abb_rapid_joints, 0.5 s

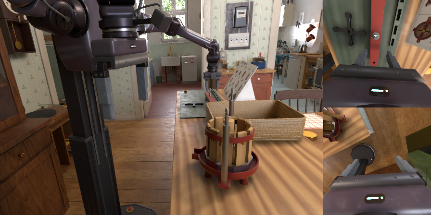R joints -16 123 16 121 -70 24 135, 392 -348 337, 0 0 -100, 0 -100 0, 110. L joints 93 79 -127 59 -61 17 3, 364 664 126, 0 -1 -100, 94 33 0, 57. Torso joints 912. Base. Camera 617 -664 447, -41 86 -31, 91 41 -6
T_ROB_R: MoveAbsJ [-16.5,122.8,15.7,121.3,-69.6,24.4,135.1], vmax, fine, tool0;
T_ROB_R: g_MoveTo 110.0;
T_ROB_L: MoveAbsJ [93.3,78.9,-126.6,58.7,-60.9,17.4,3.3], vmax, fine, tool0;
T_ROB_L: g_MoveTo 57.3;
Set_torso [911.8];
Set_base [0.0,0.0,0.0];

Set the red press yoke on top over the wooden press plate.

T_ROB_R: MoveAbsJ [-16.6,122.8,15.6,121.2,-69.5,24.4,135.0], vmax, fine, tool0;
T_ROB_L: MoveAbsJ [87.4,77.8,-127.8,50.3,-56.5,23.8,0.2], vmax, fine, tool0;
